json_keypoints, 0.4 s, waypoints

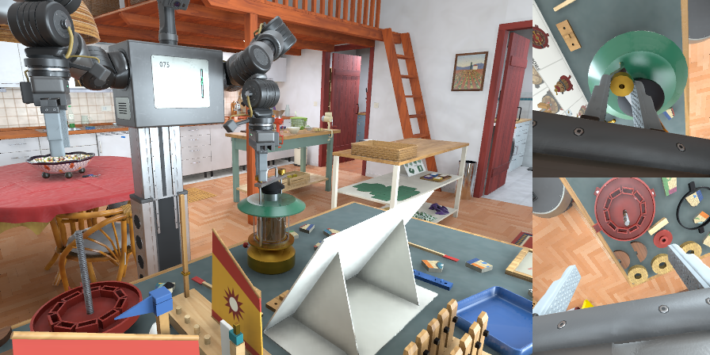R 481 -448 401, 0 0 -100, 96 -29 0, 110. L 558 -14 285, 0 -1 -100, -86 50 0, 27. Base. Camera 1194 -588 490, -71 66 -24, 68 73 0
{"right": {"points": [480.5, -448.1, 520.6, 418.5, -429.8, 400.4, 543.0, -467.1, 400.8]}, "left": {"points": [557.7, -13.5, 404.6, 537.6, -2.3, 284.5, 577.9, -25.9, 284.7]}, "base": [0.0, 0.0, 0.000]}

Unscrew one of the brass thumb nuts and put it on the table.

{"right": {"points": [479.5, -448.8, 520.6, 417.5, -430.6, 400.4, 542.0, -467.8, 400.9]}, "left": {"points": [557.2, -13.4, 404.4, 547.2, -13.7, 284.4, 567.2, -14.0, 284.4]}}
